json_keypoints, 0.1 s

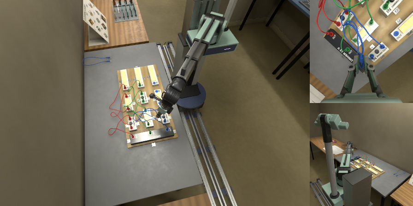R 605 -532 174, -9 -24 -97, -71 70 -11, 12. Base. Camera 1062 -665 1096, -50 12 -86, 22 98 0
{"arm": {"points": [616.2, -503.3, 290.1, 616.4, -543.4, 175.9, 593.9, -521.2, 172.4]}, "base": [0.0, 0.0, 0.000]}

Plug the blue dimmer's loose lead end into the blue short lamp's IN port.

{"arm": {"points": [552.2, -496.3, 285.2, 535.4, -547.4, 177.5, 520.1, -534.1, 175.5]}, "base": [0.1, 0.0, 0.000]}
